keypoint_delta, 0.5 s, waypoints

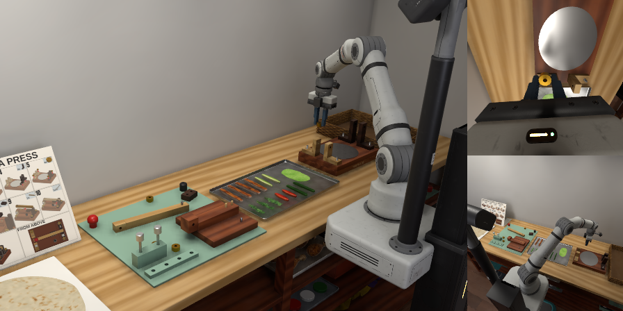R 386 721 2047, 0 100 -1, 76 0 -65, 25. Base. Camera 890, 2 40 92, 100 -4 0

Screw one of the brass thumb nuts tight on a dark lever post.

R628519627517500480486500523 B500500500
